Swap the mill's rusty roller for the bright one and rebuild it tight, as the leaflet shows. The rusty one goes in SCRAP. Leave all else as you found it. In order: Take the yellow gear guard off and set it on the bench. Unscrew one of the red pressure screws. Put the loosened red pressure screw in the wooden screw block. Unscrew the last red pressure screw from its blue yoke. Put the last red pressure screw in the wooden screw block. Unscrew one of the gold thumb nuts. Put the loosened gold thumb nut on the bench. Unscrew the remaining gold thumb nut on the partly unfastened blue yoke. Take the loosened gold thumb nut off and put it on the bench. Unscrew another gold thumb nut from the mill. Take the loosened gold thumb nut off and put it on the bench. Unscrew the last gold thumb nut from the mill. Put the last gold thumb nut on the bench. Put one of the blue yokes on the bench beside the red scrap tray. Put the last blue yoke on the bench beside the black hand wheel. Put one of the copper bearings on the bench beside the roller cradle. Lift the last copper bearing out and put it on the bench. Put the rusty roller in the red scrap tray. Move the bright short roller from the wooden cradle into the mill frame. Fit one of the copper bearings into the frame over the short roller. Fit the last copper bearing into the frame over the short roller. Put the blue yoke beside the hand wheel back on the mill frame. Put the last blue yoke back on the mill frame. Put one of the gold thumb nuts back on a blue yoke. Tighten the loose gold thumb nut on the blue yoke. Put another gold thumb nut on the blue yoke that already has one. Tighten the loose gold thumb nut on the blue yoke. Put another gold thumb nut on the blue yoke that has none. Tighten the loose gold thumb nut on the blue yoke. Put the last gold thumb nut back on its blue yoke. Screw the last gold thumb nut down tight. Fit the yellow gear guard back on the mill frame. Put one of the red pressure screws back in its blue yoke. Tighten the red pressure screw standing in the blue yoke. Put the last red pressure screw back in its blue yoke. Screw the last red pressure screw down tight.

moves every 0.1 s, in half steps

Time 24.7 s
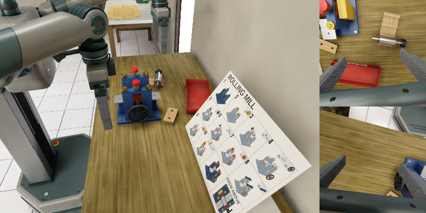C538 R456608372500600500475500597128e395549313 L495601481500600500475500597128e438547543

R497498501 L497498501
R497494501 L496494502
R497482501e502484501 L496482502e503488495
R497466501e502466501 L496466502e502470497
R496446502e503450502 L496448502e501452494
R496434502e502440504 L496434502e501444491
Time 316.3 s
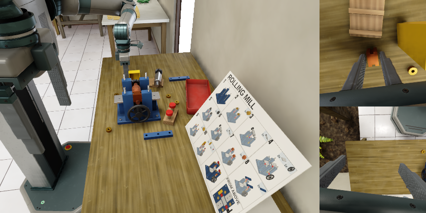C538 R442579327500600500501500600128e367519287 L451655495500600500516500401034e445581579

L497450501
L499412497
L501382494
L505360482e533410482
L508352470e542398467
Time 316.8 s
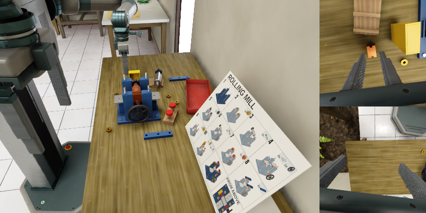C538 R442579327500600500501500600128e367519287 L451638494500600500516500401034e448571578

L514352451
L518360432
L523374412
L528392394
L533414378
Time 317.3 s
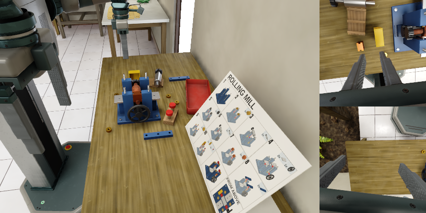C538 R442579327500600500501500600128e367519287 L456610479500600500516500401034e461552563

L538434365
L540456357
L541476353
L542496351e542492351
L542516351e533502358
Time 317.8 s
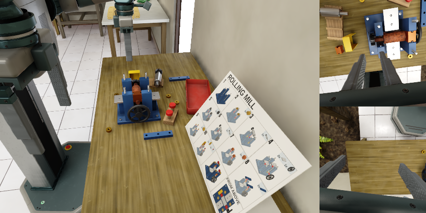C538 R442579327500600500501500600128e367519287 L464601450499600501516501401034e473545534

L541536355
L538556365
L532580392
L524594422
L513592457
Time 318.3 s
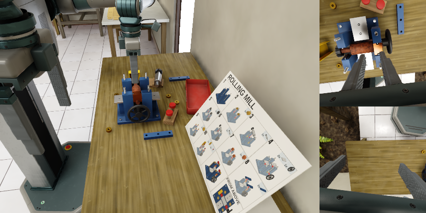C538 R442579327500600500501500600128e367519287 L472613424499600501516501401034e477551509

L505580482
L499564497
L499550502
L499532502
hold
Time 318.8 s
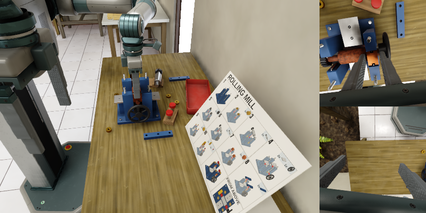C538 R442579327500600500501500600128e367519287 L473626422500600500516500401034e477560506

hold
hold
hold
L498498503498500499480
hold
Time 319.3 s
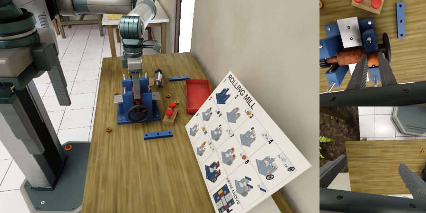C538 R442579327500600500501500600128e367519287 L473627422500600500516500401024e477560507

hold
hold
L498492503
L496482502
L497470501
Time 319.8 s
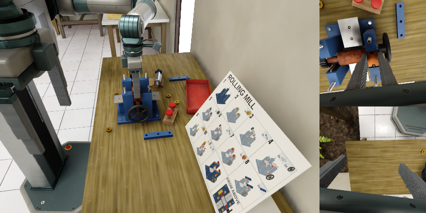C538 R442579327500600500501500600128e367519287 L473626422500600499516499401024e477560507

L497460501
L497456501
L499456502
L499456502e499468497
L499456502
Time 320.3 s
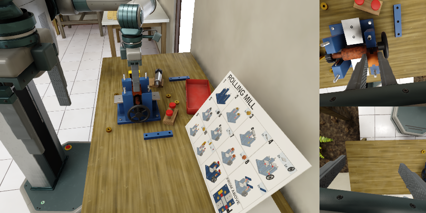C538 R442579327500600500501500600128e367519287 L473618422500600499516499401024e477555507

L498450503
L496444502
L499438506
L505432512
L522444534
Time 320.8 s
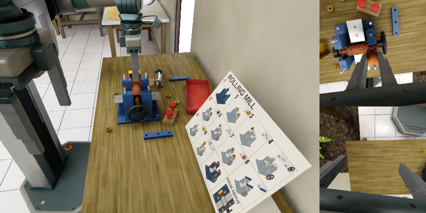C538 R442579327500600500501500600128e367519287 L473608422500600499516499401024e476548507

L549468567
L570502595
L583530612
L583552617e490534598
L580562613
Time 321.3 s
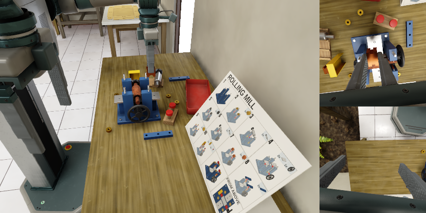C538 R442579327500600500501500600128e367519287 L488609442500600499516499401024e475550524

L578570609
L577576607
L577582607
L574586605
L573592602
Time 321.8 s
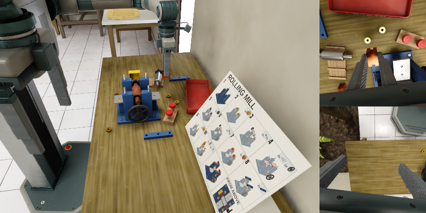C538 R442579327500600500501500600128e367519287 L504626463500600499516499401024e471560541

L569596597501500498500
L563600587e483550534
L554602575e486546524
L539594557
L521578535
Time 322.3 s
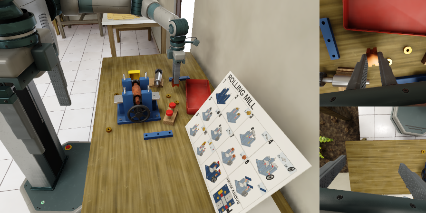C538 R442579327500600500501500600128e367520287 L516647479499600500516500401024e468570548

L509558517
L503542506
L499530502
L499516502
hold
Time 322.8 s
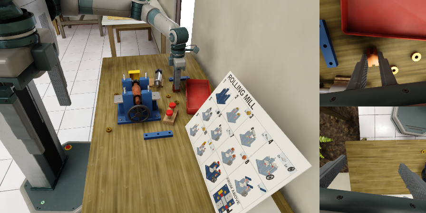C538 R442579327500600500501500600128e367520287 L517655480500600500516500401024e467575548

hold
hold
hold
L497500501500500500510
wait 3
L496486502
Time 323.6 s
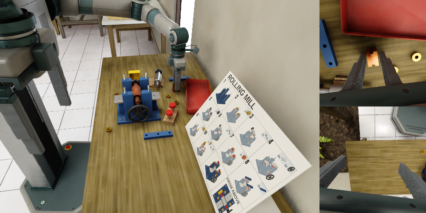C538 R442579327500600500501500600128e367520287 L517655480500600500516500401034e467575548

L496466502
L493434496500494500500
L483400486500484500500
L465378468500468500500
L446372450500450500500e510434490
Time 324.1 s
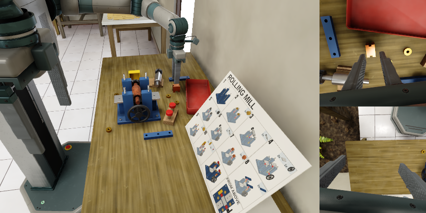C538 R442579327500600500501500600128e367520287 L515642478500600500523500403034e468569549

L430378437500434500500
L420386426500424500500
L413394418499416502520
L407402412499412502500
L402414409499406502500
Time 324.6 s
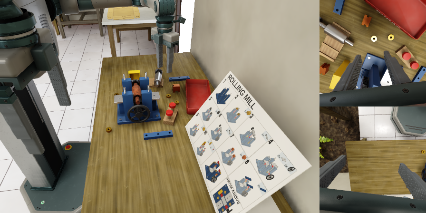C538 R442579327500600500501500600128e367520287 L499619462501600500569499427054e471557543

L396426404499402502500e520446424
L393448402499398502500e518440420
L392474399499396502500e518452409
L400514408499404502500e516480412
L417560424499420502500
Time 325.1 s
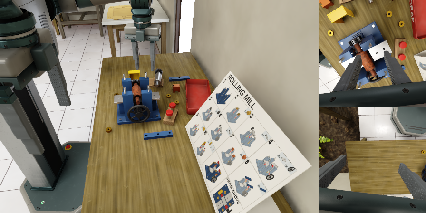C538 R441579327500600500501500600128e367519287 L481609444501600500598499482054e474547527

L440592447499442502500
L464600470499464502500
L482588487
L492570498
L496558500
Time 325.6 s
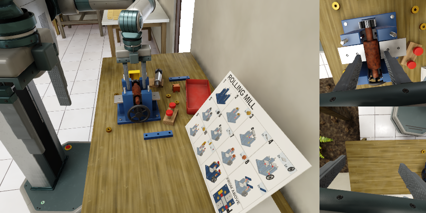C538 R442579327500600500501500600128e367519287 L471626435500600501599500515054e476557519

L497548501
L497538501
L499524502
hold
hold
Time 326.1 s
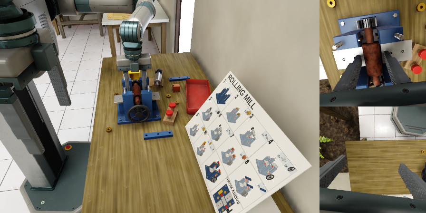C538 R442579327500600500501500600128e367519287 L471635435500600500599500515054e476562519

hold
L498498503500500500473
hold
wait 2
L497496501
L497486501
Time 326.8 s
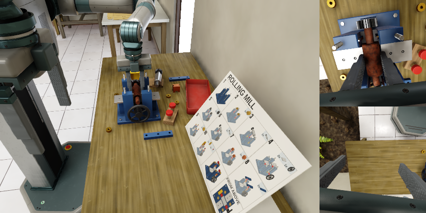C538 R442579327500600500501500600128e367519287 L471635435500600500599500515037e476562519

L497474501
L497462501
L499452502
L498444503
L498444503
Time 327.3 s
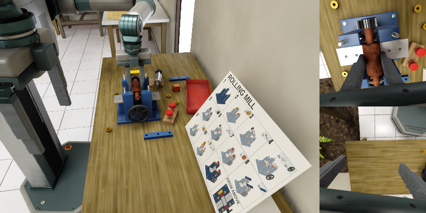C538 R442579327500600500501500600128e367519287 L471628435500600500599500516037e476558519

L497446501
L497450501
L497446501
L499438502e499460502
L501428503e498454496
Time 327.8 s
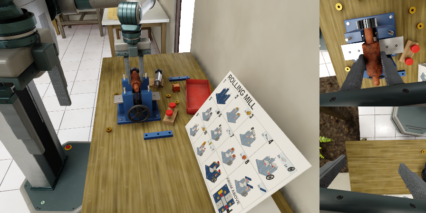C538 R442579327500600500501500600128e367519287 L471618435500600500599500515037e476552519

L504420505e496448502
L532416516500504500500e494452510
L565416531500506500500e492458526
L603440545500508500500e493476533
L627472557500510500500e494496534
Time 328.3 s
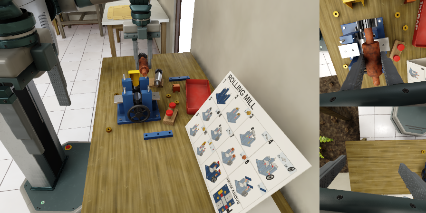C538 R442579327500600500501500600128e367519287 L482604439499600500599501512037e475544523

L641508560501512498500e497518529
L643532561501512498500e500532521
L638548561501512498500e501540514
L636558560501512498500e501542505
L632568560501512498500e503544495
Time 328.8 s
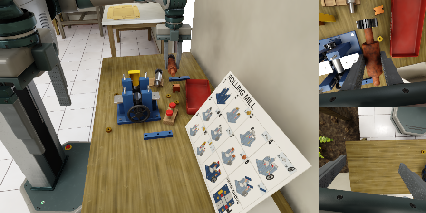C538 R442579327500600500501500600128e367519287 L509611450499600500600501504037e474549528

L629576556501512498500e504546481
L626584554502512497500e506548469
L621590551502510497500e508548454
L608596548502510497500e508554447
L596598541501508498500e502558441
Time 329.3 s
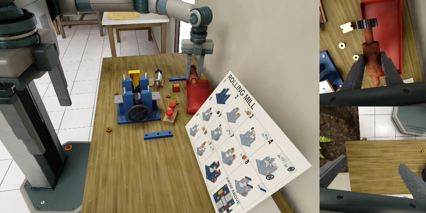C538 R442579327500600500501500600128e367520287 L536632461499600500600501495037e476560522

L567588532501506498500e500552447
L540576518e501546454
L516546509502502497500e498530476
Le500514484
hold
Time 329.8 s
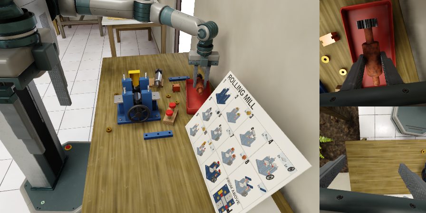C538 R442579327500600500501500600128e367519287 L544644464500600500600500493037e476568516

hold
hold
hold
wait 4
L497506501
L497524501
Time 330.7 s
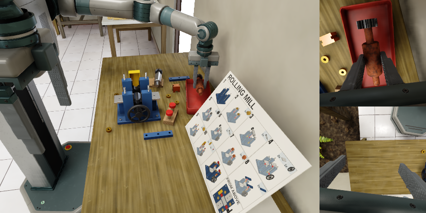C538 R442579327500600500501500600128e367519287 L544645464500600500600500493037e476568516

L497540501
L496546502
L496540502
L496530502
L496520502
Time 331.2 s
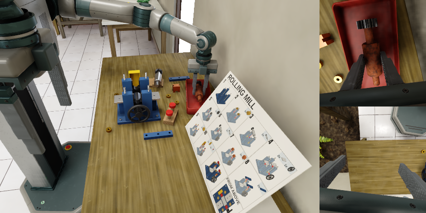C538 R442579327500600500501500600128e367519287 L544655464500600500600500493037e475574514

L496514502
L497506501
hold
hold
hold
L496500502500500500516
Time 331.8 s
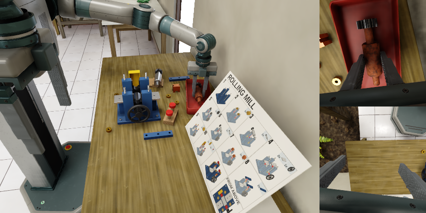C538 R442579327500600500501500600128e367519287 L544657464500600500600500493037e475575513

hold
hold
hold
L498498503
L498480503
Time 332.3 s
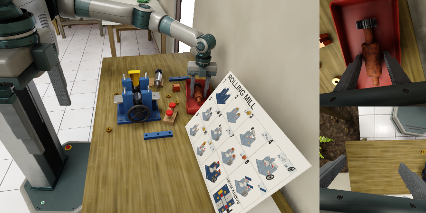C538 R442579327500600500501500600128e367519287 L544657464500600500600500493053e475576513

L498454503e502472504
L495420504e507450511
L486398508
L457402526
L424418548
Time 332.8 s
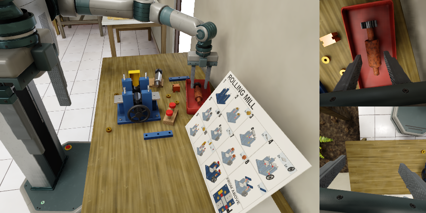C538 R442579327500600500501500600128e367519287 L542643465501600500600499493053e476567519

L396442569
L380458581499498502500
L372472583e454486644
L369480584e450486635
L366490585
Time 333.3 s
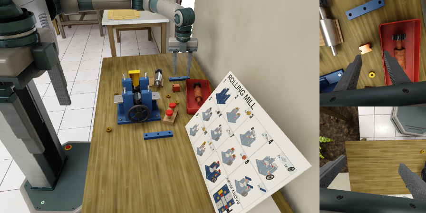C538 R442579327500600500501500600128e367519287 L520634480501600500600499494053e468562549

L366498585501498503500
L373510581
L383522576
L412536558
L442540536
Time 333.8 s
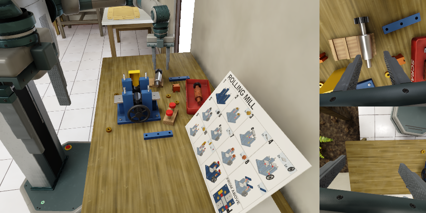C538 R441579327500600500501500600128e367520287 L496636495501600500600499495053e456563571

L471532518
L487520506499498502500
hold
hold
hold
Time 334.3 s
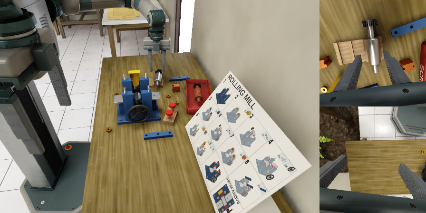C538 R442579327500600500501500600128e367520287 L492641497500600500600500496053e454566573

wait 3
L499500502
hold
hold
L501516503500502500500
L501534503
L501552503
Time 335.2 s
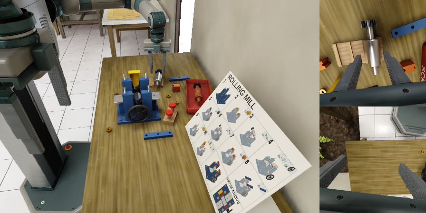C538 R442579327500600500501500600128e367520287 L493644498500600500600500495053e454567573

L501558503500502500500
L498556503
L498550503
L499534502
hold
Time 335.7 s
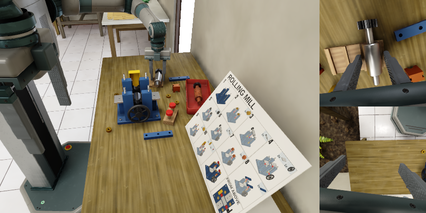C538 R442579327500600500501500600128e367520287 L493654498500600500600500494053e454573572

hold
hold
L496498502500500500474
hold
hold
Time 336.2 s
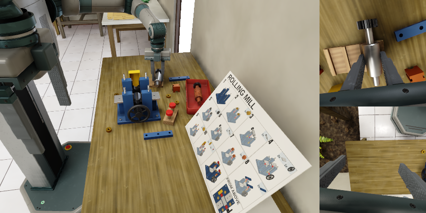C538 R442579327500600500501500600128e367520287 L493655498500600500600500494037e454573572

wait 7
L496486502
L496474502
L499458502
L500444500
L500432500
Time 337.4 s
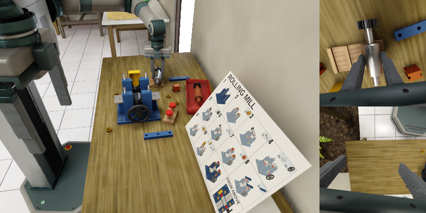C538 R442579327500600500501500600128e367520287 L493651498500600500600500494037e453571573

L498428499
L496414495e505456499
L494402487e510448494
L487382470500498500500e517438482
L480372450500494500500e525432468
